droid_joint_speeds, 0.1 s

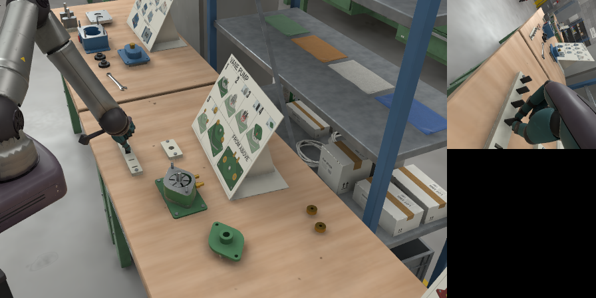R joints -43 70 -31 112 -35 -57 8, 498 182 44, 33 -5 -94, 41 91 9, 0, tips 15 38 125, 16 55 126, 7 43 74, -10 41 66, -21 39 59. Torso joints 806. Base. Camera -226 -866 927, 61 53 -59, 66 -75 1

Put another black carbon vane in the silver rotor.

[-0.01, -0.09, -0.02, 0.04, -0.06, 0.03, 0.04, 1.00, 0.000, -0.013, -0.008, 0.000, 0.000, 0.000, 0.000, 0.000, -0.011, 0.000, 0.000, 0.000, 0.000, 0.000, 0.000, 0.000, 0.000, 0.000, 0.00]
